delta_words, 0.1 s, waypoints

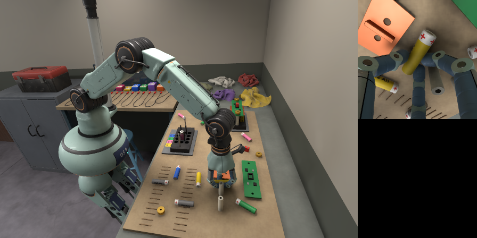R 98 567 503, 1 100 0, -6 0 -100, 15, tips 0 -21 147, 12 8 144, -9 8 145. Base. Camera 1455, -5 50 87, 100 9 0

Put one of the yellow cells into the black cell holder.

R left 9 up 23 away 28 cw 8 close 15t500510496i497495498m505490495 B499500500
